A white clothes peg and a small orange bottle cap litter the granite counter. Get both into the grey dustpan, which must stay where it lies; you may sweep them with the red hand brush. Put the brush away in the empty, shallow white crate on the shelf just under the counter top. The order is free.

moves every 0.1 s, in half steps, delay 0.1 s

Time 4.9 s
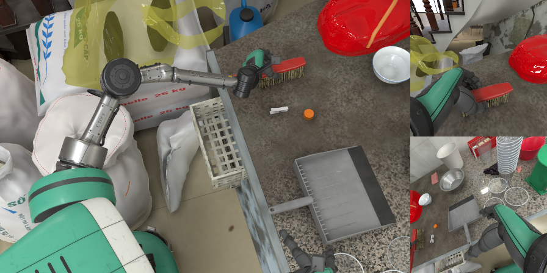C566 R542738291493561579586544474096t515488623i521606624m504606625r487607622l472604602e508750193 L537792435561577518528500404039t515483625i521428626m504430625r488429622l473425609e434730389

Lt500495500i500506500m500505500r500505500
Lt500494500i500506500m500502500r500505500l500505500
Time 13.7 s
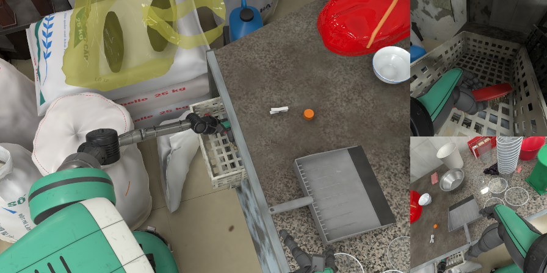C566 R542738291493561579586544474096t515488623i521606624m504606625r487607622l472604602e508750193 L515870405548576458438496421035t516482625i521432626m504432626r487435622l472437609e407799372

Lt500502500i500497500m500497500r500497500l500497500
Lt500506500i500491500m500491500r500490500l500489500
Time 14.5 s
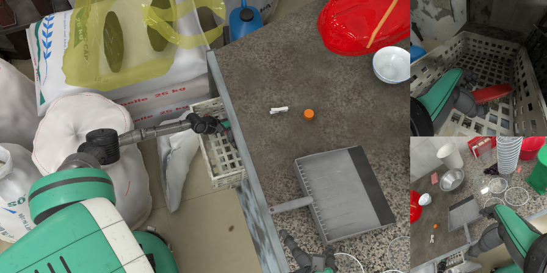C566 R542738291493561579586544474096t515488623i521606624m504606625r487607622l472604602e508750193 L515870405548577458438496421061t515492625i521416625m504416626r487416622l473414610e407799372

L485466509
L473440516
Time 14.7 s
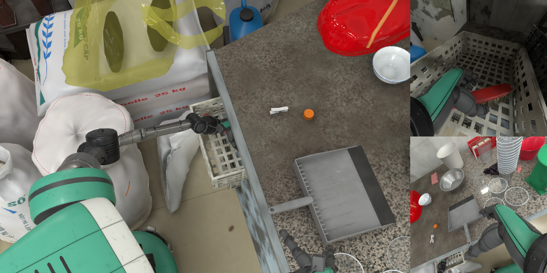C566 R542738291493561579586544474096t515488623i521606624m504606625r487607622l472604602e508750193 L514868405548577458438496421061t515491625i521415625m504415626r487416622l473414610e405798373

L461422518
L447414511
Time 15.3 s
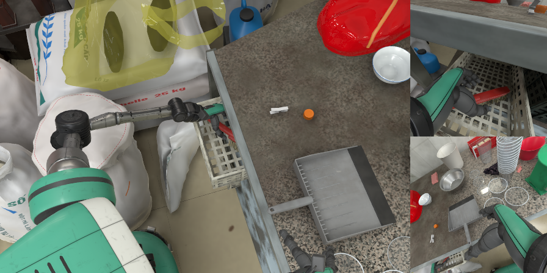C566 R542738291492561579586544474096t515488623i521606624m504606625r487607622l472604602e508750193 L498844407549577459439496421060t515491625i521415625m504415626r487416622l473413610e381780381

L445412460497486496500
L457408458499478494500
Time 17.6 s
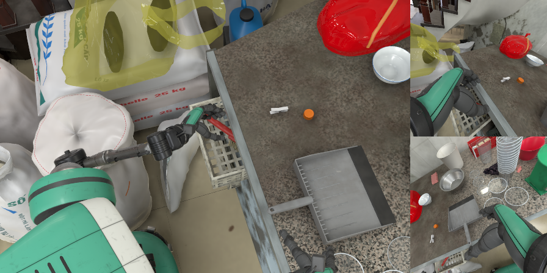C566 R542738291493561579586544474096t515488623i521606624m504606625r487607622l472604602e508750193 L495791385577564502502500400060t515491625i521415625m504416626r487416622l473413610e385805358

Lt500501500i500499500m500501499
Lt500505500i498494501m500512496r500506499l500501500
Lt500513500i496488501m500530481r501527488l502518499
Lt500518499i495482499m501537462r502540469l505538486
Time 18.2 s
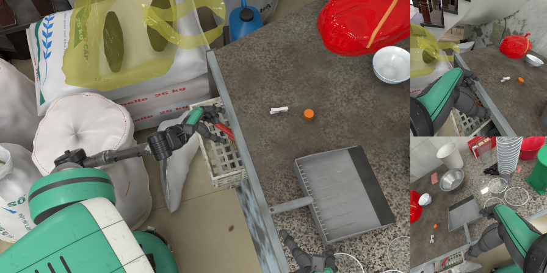C566 R542738291493561579586544474096t515488623i521606624m504606625r487607622l472604602e508750193 L495791385577564502502500400066t515506624i517399625m505451598r488450601l476443603e385805358

Li499497499r501505475l501508467
Lm500501494l500499485
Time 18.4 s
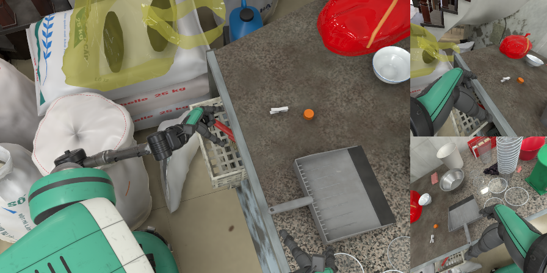C566 R542738291493561579586544474096t515488623i521606624m504606625r487607622l472604602e508750193 L495791385577564502502500400070t515512623i515397625m506457579r490460572l479462568e385805358

Lm500500496r500500498
Lr500500498l500500498
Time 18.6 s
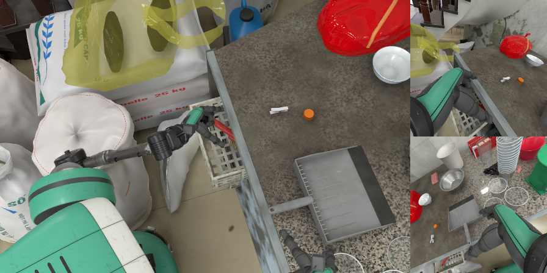C566 R542738291493561579586544474096t515488623i521606624m504606625r487607622l472604602e508750193 L495791385577564502502500400071t515512623i515395624m506457576r490460568l479461562e385805358

L507498503500502500500t500491501i500504501m500499499l500500498
L527496511500512500500t500485502i500510502
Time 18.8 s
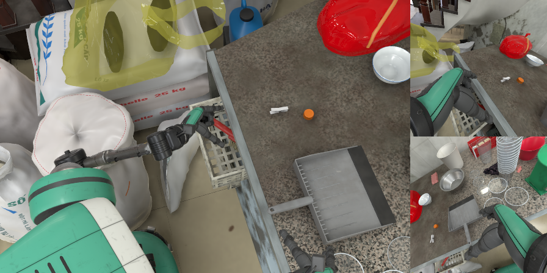C566 R542738291493561579586544474096t515488623i521606624m504606625r487607622l472604602e508750193 L495791385577564501502500400070t515511623i515395624m506457575r490460566l478461560e385805358

L549496521500522500500t500484501i500511501e524484538
L569494531500532500500t500487500i500513500
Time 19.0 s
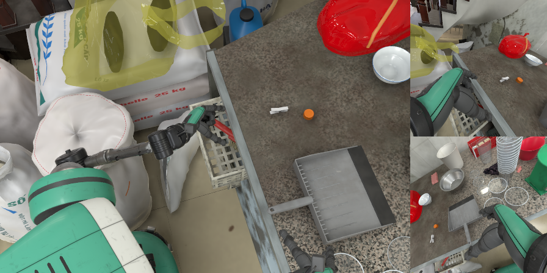C566 R542738291493561579586544474096t515488623i521606624m504606625r487607622l472604602e508750193 L500791387576564496495500400054t515499625i515404626m506456575r490460566l478461560e387804361

L583492536500538500500t500490500i500511500
L589490539502542500500i500505500
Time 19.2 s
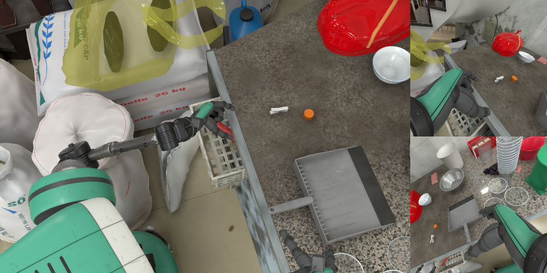C566 R542738291493561579586544474096t515488623i521606624m504606625r487607622l472604602e508750193 L506791389576565489485500401046t515494624i515409625m506456575r490460566l478461559e392801367

L589490539502542500500
L589488539502542500500t500494500i500505500m500500499
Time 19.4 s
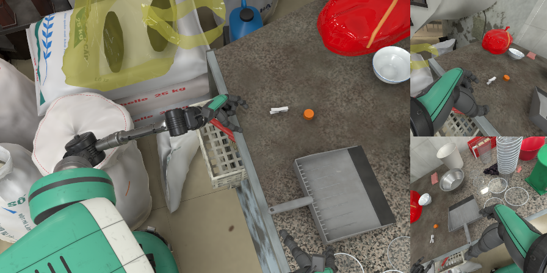C566 R542738291493561579586544474096t515488623i521606624m504606625r487607622l472604602e508750193 L517790394572565475467500405040t515490625i515413625m506456575r490460566l478461559e398797373

L589488539500540500500t500499500i500504500m500500499
L589490539500540500500t500496500i500506500
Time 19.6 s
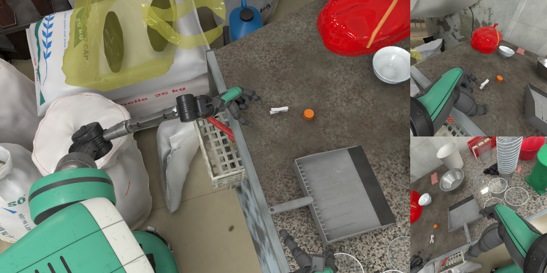C566 R542738291493561579586544474096t515488623i521606624m504606625r487607622l472604602e508750193 L526789397567565465454500411036t515487625i515416625m506456574r490460566l478461559e405792378

L594492540500540500500t500503500i499500500m500500501
L600496539502540498500m500500501
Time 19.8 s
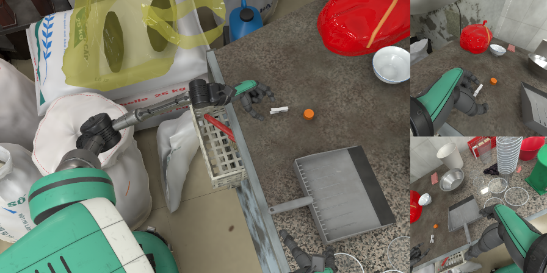C566 R542738291493561579586544474096t515488623i521606624m504606625r487607622l472604602e508750193 L535789401561566456442499419035t515487625i515418625m506456574r490460566l478461559e414787382

L603502534502536498500t500503500i500499500
L596514521502528498500
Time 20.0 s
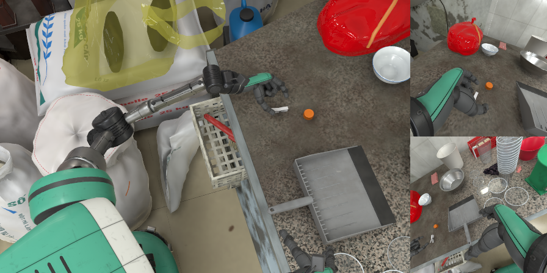C566 R542738291493561579586544474096t515488623i521606624m504606625r487607622l472604602e508750193 L545789405555565448432499427038t515489625i515417625m506456575r490460566l478461559e426784382

L581522508502518500500
L561528498502510500500
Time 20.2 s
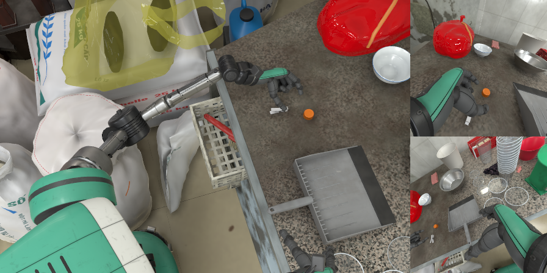C566 R542738291493561579586544474096t515488623i521606624m504606625r487607622l472604602e508750193 L553791406551565444426499433038t515490625i515417625m506456575r490460566l478461559e437781379

L540524496
L520514496
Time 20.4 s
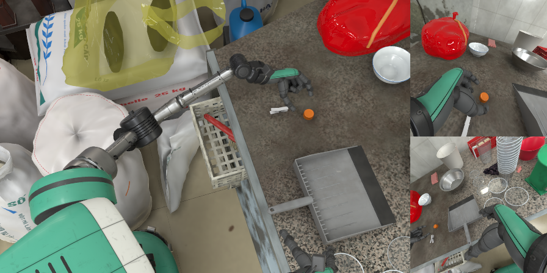C566 R542738291493561579586544474096t515488623i521606624m504606625r487607622l472604602e508750193 L557793405549566443425500434038t515490625i515417625m506456575r490460566l478461559e442779377

hold
hold
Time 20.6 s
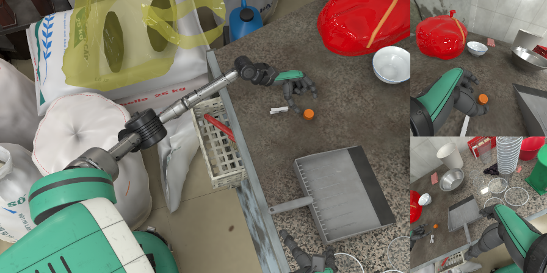C566 R542738291493561579586544474096t515488623i521606624m504606625r487607622l472604602e508750193 L558795405550566443425500434038t515490625i515417625m506456575r490460566l478461559e443779377

hold
L502524491t500496500i500504500
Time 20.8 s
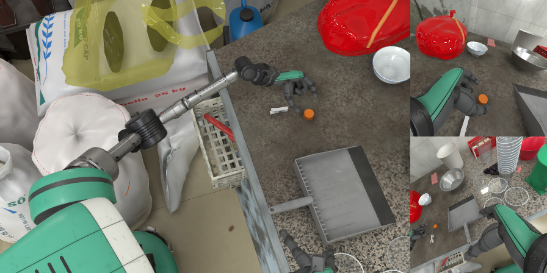C566 R542738291493561579586544474096t515488623i521606624m504606625r487607622l472604602e508750193 L558795405550566443425500434038t515490625i515417625m506456575r490460566l478461559e442779377

L505546485t500495500i500505500
L508554480i500505500
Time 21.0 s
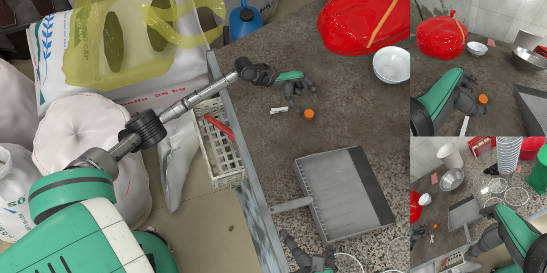C566 R542738291493561579586544474096t515488623i521606624m504606625r487607622l472604602e508750193 L559799403550566443425500434034t515487625i515420625m506456575r490460566l478461559e442781376

L511538484t500496500i500505500
L506522489t500497500i500505500
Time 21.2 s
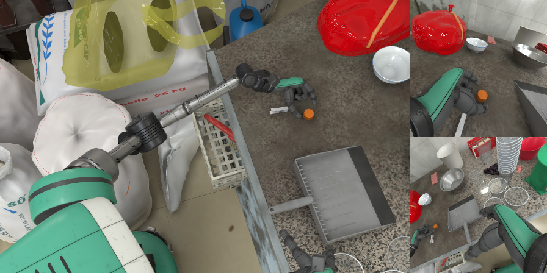C566 R542738291493561579586544474096t515488623i521606624m504606625r487607622l472604602e508750193 L560803402550566443425500434031t515485625i515423625m506456575r490460566l478461559e443783374

Lt500496500i500505500
Lt500496500i500505500
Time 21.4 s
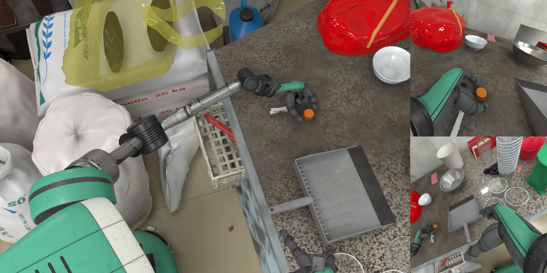C566 R542738291493561579586544474096t515488623i521606624m504606625r487607622l472604602e508750193 L560805401550566443425500434028t515483625i515425625m506456575r490460566l478461559e443783374

L500498500t500496500i500505500
Lt500495500i500505500
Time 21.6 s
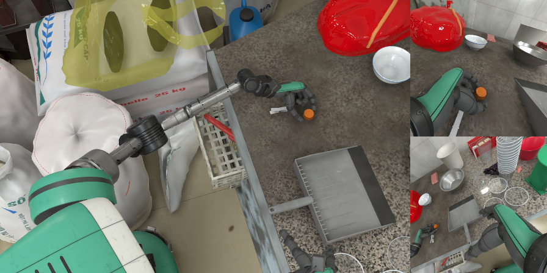C566 R542738291493561579586544474096t515488623i521606624m504606625r487607622l472604602e508750193 L560804401550566444425500434024t515481625i515428626m506456575r490460566l478461559e443783374

Lt500495500i500505500
Lt500495500i500505500
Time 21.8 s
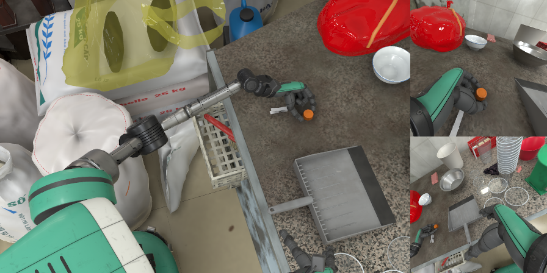C566 R542738291493561579586544474096t515488623i521606624m504606625r487607622l472604602e508750193 L560805401550566444425500434019t515478625i516431626m506456575r490460566l478461559e443783374

Lt500495500i500505500
Lt500498499i500502499
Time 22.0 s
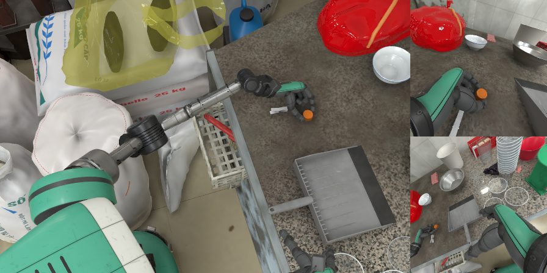C566 R542738291493561579586544474096t515488623i521606624m504606625r487607622l472604602e508750193 L560804401550566443425500434017t515476625i516432626m506456575r490460566l478461559e443783374

Lt500495499i500505499m500500498r500499499l501500499
Lm500500497r500499498l501500498
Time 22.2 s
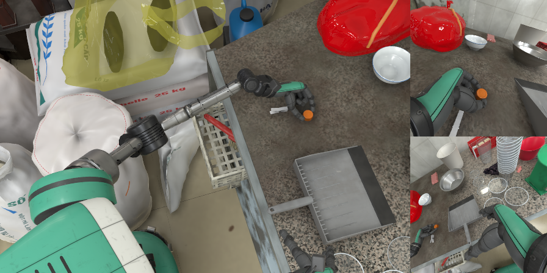C566 R542738291493561579586544474096t515488623i521606624m504606625r487607622l472604602e508750193 L560804401550566443425500434017t515476625i515433626m506456575r490460566l478461559e443783374

Lt500494499i500506499r500500497l501500497
Lm500500497r500500497
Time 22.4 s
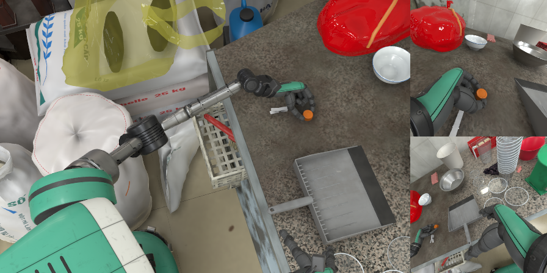C566 R542738291493561579586544474096t515488623i521606624m504606625r487607622l472604602e508750193 L560804401550566443425500434016t515476624i515433626m506456572r490460564l479461558e443783374

L501484494
L503460485m500500497r500499498l500499498
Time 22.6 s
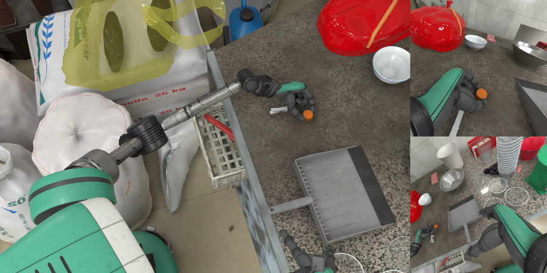C566 R542738291493561579586544474096t515488623i521606624m504606625r487607622l472604602e508750193 L560804401550566443425500434016t515476624i515433626m506456571r490460563l479461557e443783374

L510434467500502500500
L516420446500504500500
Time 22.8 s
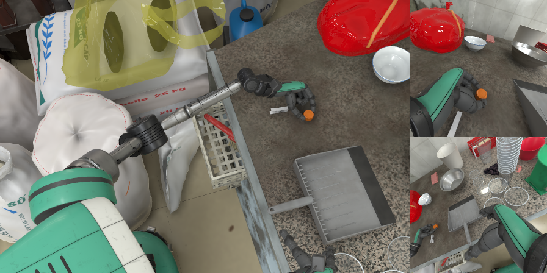C566 R542738291493561579586544474096t515488623i521606624m504606625r487607622l472604602e508750193 L561800399550566444425500434016t515476624i515433626m506456569r490459562l479460556e443782375

L523426422500510500500
L530444404500516500500
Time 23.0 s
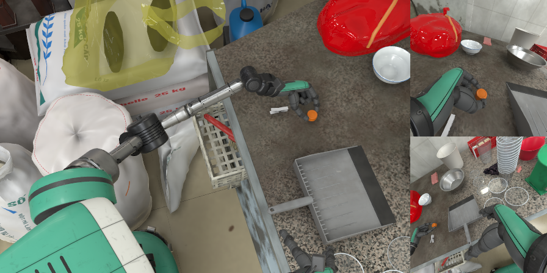C566 R542738291493561579586544474096t515488623i521606624m504606625r487607622l472604602e508750193 L563791393549566443424500435016t515476624i515433626m506456569r490459561l479460555e444781374

L534466393500518500500
L535480389500520500500
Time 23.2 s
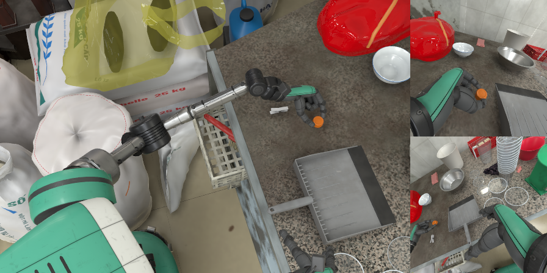C566 R542738291493561579586544474096t515488623i521606624m504606625r487607622l472604602e508750193 L566787383545566440420500440016t515476624i515433626m506456569r490459561l479460555e448780372

L534486387500520500500
L536488387500520500500
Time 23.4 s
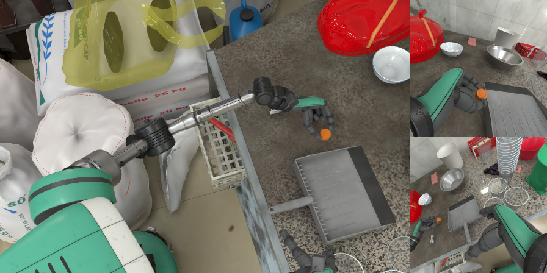C566 R542738291493561579586544474096t515488623i521606624m504606625r487607622l472604602e508750193 L570785372541566437416500445016t515476624i515433626m506456569r490459561l479460555e452780369

L536492387500520500500e538490466
L537496389500520498500e540488463
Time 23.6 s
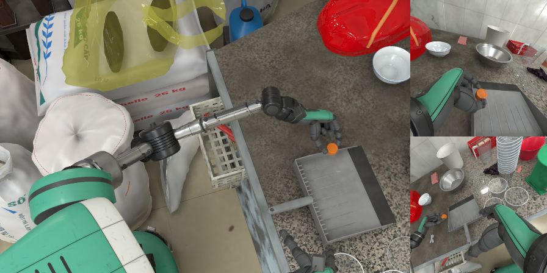C566 R542738291493561579586544474096t515488623i521606624m504606625r487607622l472604602e508750193 L574784357536566434412500453016t515476624i515433626m506456569r490459561l479460555e456779365

L534514393500518498500
L529540402500514500500
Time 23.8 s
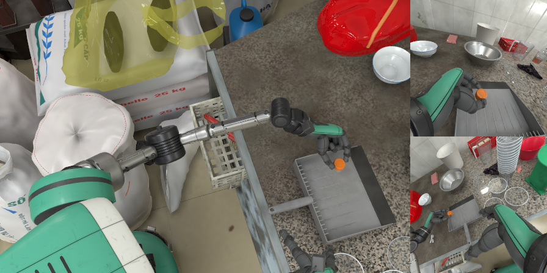C566 R542738291493561579586544474096t515488623i521606624m504606625r487607622l472604602e508750193 L578785346531566431409500459016t515476624i515433626m506456569r490459561l479460555e460778361

L523564424500510500500
L516572450
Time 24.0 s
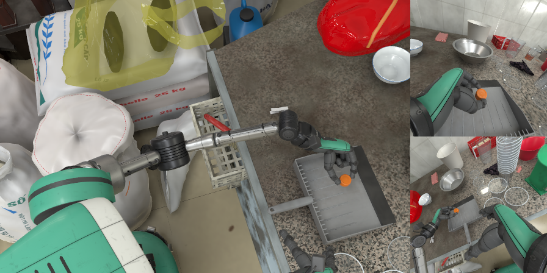C566 R542738291493561579586544474096t515488623i521606624m504606625r487607622l472604602e508750193 L580789339529566431408500462016t515476624i515433626m506456569r490459561l479460555e462780357

L510570469
L504558481500500500500
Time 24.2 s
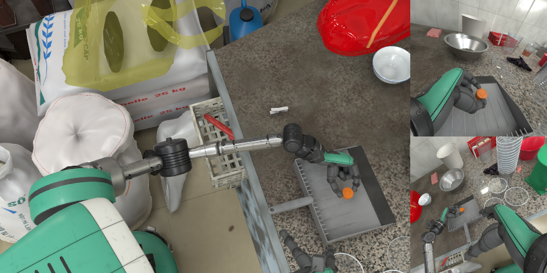C566 R542738291493561579586544474096t515488623i521606624m504606625r487607622l472604602e508750193 L582797335528566430407500463016t515476624i515433626m506456569r490459561l479460555e462782354

L504536489
L501516496
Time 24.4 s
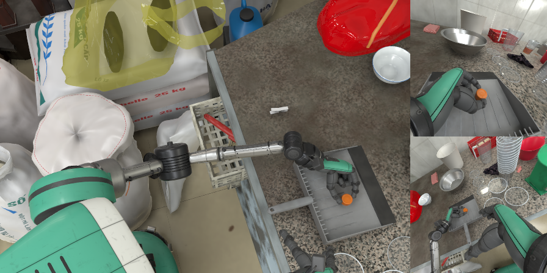C566 R542738291493561579586544474096t515488623i521606624m504606625r487607622l472604602e508750193 L582802333528566430407500463016t515476624i515433626m506456569r490459561l479460555e462783353

L500502500
hold
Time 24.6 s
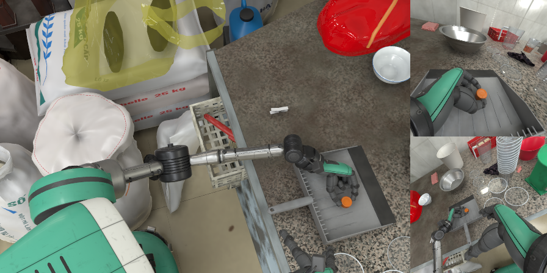C566 R542738291493561579586544474096t515488623i521606624m504606625r487607622l472604602e508750193 L582803333528566430407500463016t515476624i515433626m506456569r490459561l479460555e462783352

hold
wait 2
Lt500497500i500503500
